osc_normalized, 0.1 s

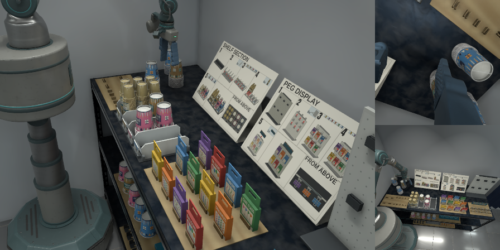R 581 -46 184, -5 9 -99, -30 95 10, 70. Base. Camera 80 -1509 746, 34 79 -51, 92 -38 2

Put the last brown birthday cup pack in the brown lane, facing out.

[0.091, 0.130, 0.000, -0.002, -0.003, -0.033, -0.56, 0.000, 0.000, 0.000]
